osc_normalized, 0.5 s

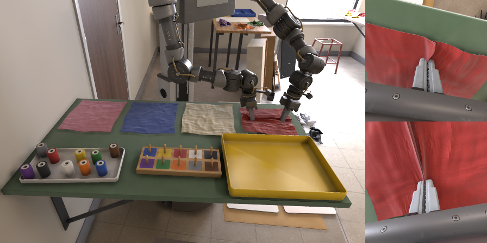R 430 12 15, 19 18 -97, 69 -73 0, 2. L 537 119 15, -10 -10 -99, 69 -73 0, 2. Base. Camera 933 -938 664, -60 57 -55, 68 73 1

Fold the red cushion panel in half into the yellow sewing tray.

[-0.017, 0.019, 0.277, -0.148, -0.137, 0.001, 0.99, -0.007, 0.007, 0.282, -0.151, -0.136, 0.002, 1.00, 0.000, 0.000, 0.000]
